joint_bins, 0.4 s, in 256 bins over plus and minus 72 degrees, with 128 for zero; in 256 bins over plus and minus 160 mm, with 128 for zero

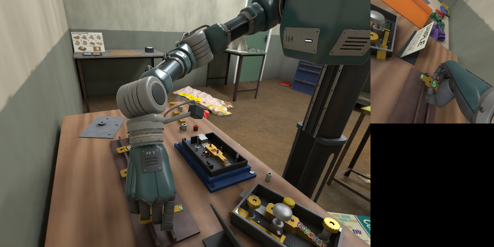R joints 64 -7 -86 56 88 -52 -41, 495 275 38, 0 0 -100, -10 99 0, 12, tips 17 27 107, 17 65 108, 6 44 66, -10 41 59, -22 41 53. Torso joints 814. Base. Camera 508 532 361, -17 -88 -45, -98 17 4

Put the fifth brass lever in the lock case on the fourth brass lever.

123 155 125 186 72 125 219 24 128 128 128 129 127 128 128 128 127 128 128 128 128 128 128 128 128 128 128
